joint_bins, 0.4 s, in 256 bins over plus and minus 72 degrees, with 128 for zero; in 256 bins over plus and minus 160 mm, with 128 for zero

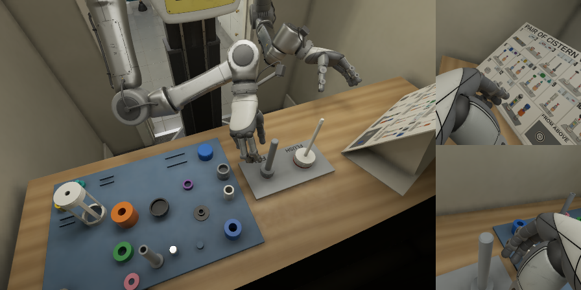R joints 32 12 -64 114 -11 -111 119, 533 16 113, 28 29 -91, 72 -69 0, 47, tips 13 19 134, 26 82 136, 7 83 136, -11 43 71. L joints -32 18 -20 132 -54 -60 141, 399 362 133, 89 -6 -46, -7 -100 0, 104, tips 9 10 133, 25 -112 135, 6 -113 135, -11 -113 131. Torso joints 785. Base. Camera 845 -191 600, -59 18 -79, 33 94 -3

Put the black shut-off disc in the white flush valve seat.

128 128 128 128 128 128 128 117 128 128 128 128 128 128 128 127 127 128 128 128 128 128 128 128 128 128 128 255 128 128 128 128 128 128 128 128 128 128 128 128 129 128 128 128
